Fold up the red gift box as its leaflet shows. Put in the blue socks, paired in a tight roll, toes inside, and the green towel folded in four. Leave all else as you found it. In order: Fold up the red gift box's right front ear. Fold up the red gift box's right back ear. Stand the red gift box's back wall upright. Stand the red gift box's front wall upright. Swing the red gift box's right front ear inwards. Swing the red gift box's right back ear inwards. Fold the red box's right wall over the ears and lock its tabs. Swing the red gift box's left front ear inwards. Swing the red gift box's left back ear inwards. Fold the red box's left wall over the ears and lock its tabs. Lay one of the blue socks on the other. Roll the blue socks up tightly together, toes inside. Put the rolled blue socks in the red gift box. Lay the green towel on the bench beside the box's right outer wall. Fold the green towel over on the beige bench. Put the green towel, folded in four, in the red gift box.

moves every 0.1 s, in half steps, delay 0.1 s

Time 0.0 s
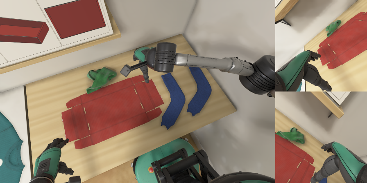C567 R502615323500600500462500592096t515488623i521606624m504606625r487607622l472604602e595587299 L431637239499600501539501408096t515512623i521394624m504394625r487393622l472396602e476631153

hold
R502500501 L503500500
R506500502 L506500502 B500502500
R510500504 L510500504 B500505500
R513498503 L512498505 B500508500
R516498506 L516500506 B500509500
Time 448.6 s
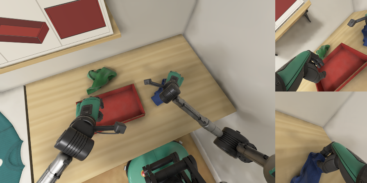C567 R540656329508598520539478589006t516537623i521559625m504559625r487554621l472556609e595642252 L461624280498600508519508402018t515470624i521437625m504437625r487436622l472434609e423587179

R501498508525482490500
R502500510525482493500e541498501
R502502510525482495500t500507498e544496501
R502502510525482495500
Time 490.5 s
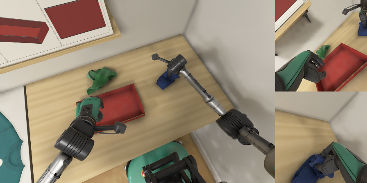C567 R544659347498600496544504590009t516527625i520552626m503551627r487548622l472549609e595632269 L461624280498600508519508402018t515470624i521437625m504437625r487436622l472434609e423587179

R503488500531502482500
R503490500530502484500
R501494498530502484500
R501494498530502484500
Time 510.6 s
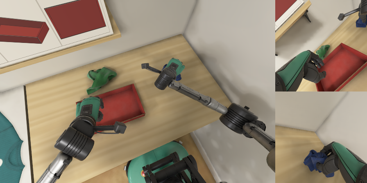C567 R541647342516595525551470580018t515531624i521564625m504563625r487558622l472560609e597627274 L461624280498600508519508402018t515470624i521437625m504437625r487436622l472434609e423587179

hold
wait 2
R501498496505498497500
R501500493512494495500
R504500490519490490500
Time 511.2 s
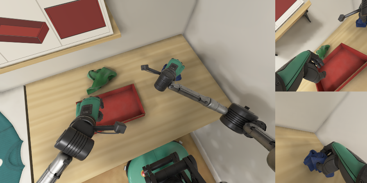C567 R541646342518594528549467580018t515531624i521564625m504563625r487558622l472560609e597627274 L461624280498600508519508402018t515470624i521437625m504437625r487436622l472434609e423587179

R504502490525486487500
R505504491527486487500
R505504494527486487500
R505504494527486487500
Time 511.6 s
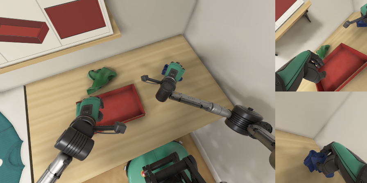C567 R542647340522586546539449577018t516531624i521564625m504563625r487558622l472560609e602628273 L461624280498600508519508402018t515470624i521437625m504437625r487436622l472434609e423587179

R505506497527486487500
R506508500527484487500
R506512502526484488500
R509516508526482491500e531494501
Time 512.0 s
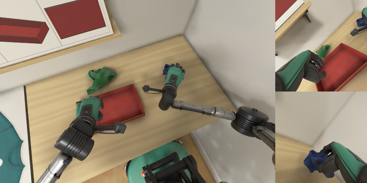C567 R543648341523573564526432569018t516531624i521564625m504563625r487558622l472560609e608629272 L461624280498600508519508402018t515470624i521437625m504437625r487436622l472434609e423587179

R509520514525482493500
R510518519522484493500
R507518522518488495500
R507514525511492496500
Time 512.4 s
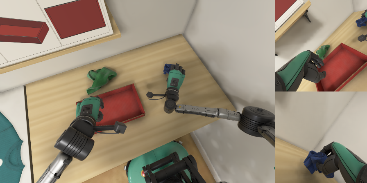C567 R544651344519560577515420559018t516531624i521564625m504563625r487558622l472560609e613628271 L461624280498600508519508402018t515470624i521437625m504437625r487436622l472434609e423587179

R507512525507496498500
R508510528
R505510528503498500500
R506508529
